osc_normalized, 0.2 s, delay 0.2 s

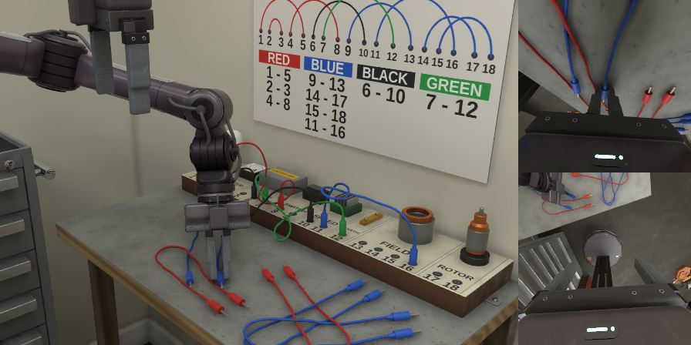R 303 -52 379, 0 0 -100, 0 -100 0, 110. L 498 94 17, -14 -34 -93, 93 -37 -1, 11. Base. Camera 106 -675 512, 49 80 -34, 85 -52 0

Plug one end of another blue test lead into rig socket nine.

[0.000, 0.000, 0.000, 0.000, 0.000, 0.000, -1.00, 0.037, 0.009, 0.184, 0.028, -0.081, -0.041, 0.99, 0.000, 0.000, 0.000]
